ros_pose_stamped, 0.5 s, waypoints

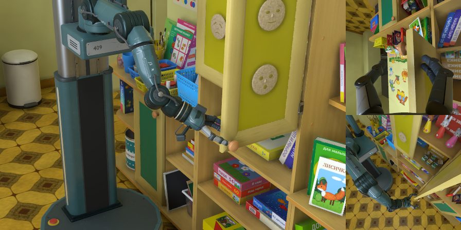R 702 108 945, 50 71 -50, -82 57 0, 70, tips 0 -42 122, 10 42 123, -10 42 123. Camera 1859 -771 1704, -77 47 -43, 52 86 1
pose: {position: {x: 0.7018, y: 0.1083, z: 0.9448}, orientation: {x: -0.400, y: 0.769, z: 0.230, w: 0.442}}
gripper: {position: 0.0699}
thumb: {thumb_x: 0.0000, thumb_y: -0.0423, thumb_z: 0.1221}
index: {index_x: 0.0097, index_y: 0.0420, index_z: 0.1229}
middle: {middle_x: -0.0097, middle_y: 0.0418, middle_z: 0.1231}

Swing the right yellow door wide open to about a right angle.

pose: {position: {x: 0.6726, y: 0.0793, z: 0.9548}, orientation: {x: -0.401, y: 0.768, z: 0.231, w: 0.442}}
gripper: {position: 0.1059}
thumb: {thumb_x: 0.0000, thumb_y: -0.0610, thumb_z: 0.1233}
index: {index_x: 0.0097, index_y: 0.0593, index_z: 0.1241}
middle: {middle_x: -0.0097, middle_y: 0.0591, middle_z: 0.1243}
